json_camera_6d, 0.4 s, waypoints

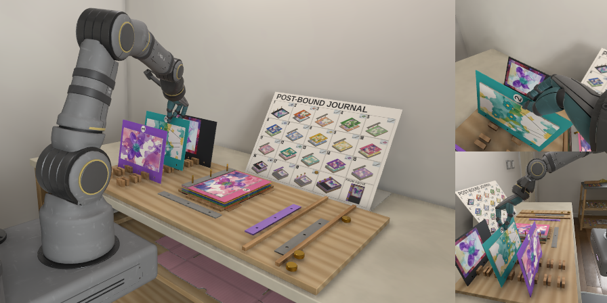R -178 -99 1199, -43 77 48, 64 -12 76, 0, tips 13 36 104, 18 45 105, 2 44 105. Base. Camera 1254, 5 -96 -28
{"arm": {"position": [-0.178, -0.099, 1.199], "rotation": [-0.643, -0.630, 0.436, 0.636, -0.121, 0.762], "gripper": 0.000, "thumb": [0.013, 0.036, 0.104], "index": [0.018, 0.045, 0.105], "middle": [0.002, 0.044, 0.105]}, "base": [0.000, 0.000, 0.000]}

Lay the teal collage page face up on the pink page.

{"arm": {"position": [-0.102, -0.146, 1.135], "rotation": [-0.642, -0.631, 0.436, 0.636, -0.121, 0.762], "gripper": 0.000, "thumb": [0.019, 0.067, 0.085], "index": [0.016, 0.024, 0.093], "middle": [0.004, 0.032, 0.098]}, "base": [0.000, 0.000, 0.000]}
